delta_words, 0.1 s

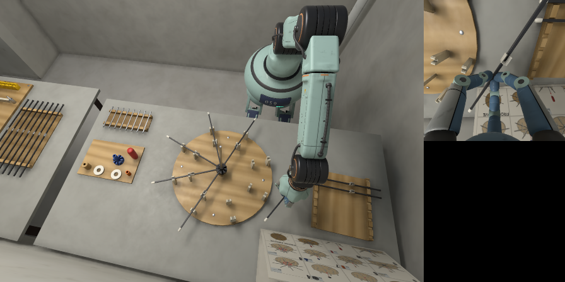R 218 826 220, 0 100 -1, 73 -1 -69, 1, tips 0 -12 146, 5 4 145, -6 4 145. Base. Camera 929, -5 88 47, 100 5 0

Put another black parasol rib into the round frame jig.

R left 51 up 12 near 5 ccw 16 open 4t500515492i482489487m517489488 B500500500
